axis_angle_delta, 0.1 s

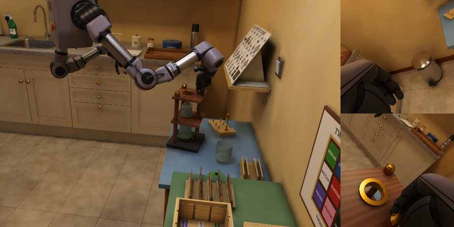R 545 -354 304, 0 0 -100, 28 96 0, 21, tips 16 28 125, 22 65 126, 5 64 126, -11 40 66, -27 37 59. L 347 284 250, 3 5 -100, -100 2 -2, 31, tips 15 -24 125, 23 -70 125, 5 -69 125, -11 -40 66, -27 -37 59. Base. Camera -260 -1505 792, 44 80 -40, 88 -46 5

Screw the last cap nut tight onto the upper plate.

right position: -0.1 0.0 -0.1; rotation: 0.00 0.00 -1.00 17.5; gripper: 0.3; thumb: 0.1 2.4 -0.8; index: -0.1 -0.9 -0.3; middle: 0.0 -1.0 -0.4; ring: 0.0 0.0 -0.3; little: 0.0 0.0 -0.3
left position: -0.1 0.0 0.0; rotation: -0.40 0.91 -0.09 0.1; gripper: 3.1; thumb: 0.0 0.0 0.0; index: 0.0 0.1 0.0; ring: 0.0 -0.1 0.0; little: 0.0 0.0 -0.1
base: 0.0 0.0 0.0
